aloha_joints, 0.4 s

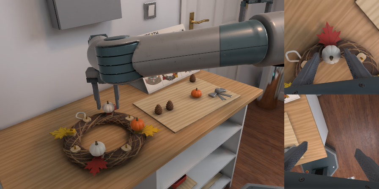R joints 99 55 -81 118 -78 102 -96, 513 -288 280, -1 0 -100, -34 -94 0, 128. L joints 83 65 -93 86 88 -81 -14, 605 520 79, 0 0 -100, -59 -81 0, 66. Torso joints 686. Base. Camera -156 850 576, 73 -48 -49, -57 -82 -5
[1.449, 1.129, -1.615, 1.506, 1.529, -1.414, -0.243, 0.51, 1.723, 0.958, -1.421, 2.057, -1.361, 1.773, -1.668, 1.00, 0.686, 0.000, 0.000, 0.000]

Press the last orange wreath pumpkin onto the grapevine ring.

[1.525, 1.116, -1.564, 1.694, 1.548, -1.538, -0.055, 0.51, 1.722, 0.958, -1.421, 2.056, -1.361, 1.773, -1.668, 1.00, 0.686, 0.000, 0.000, 0.000]
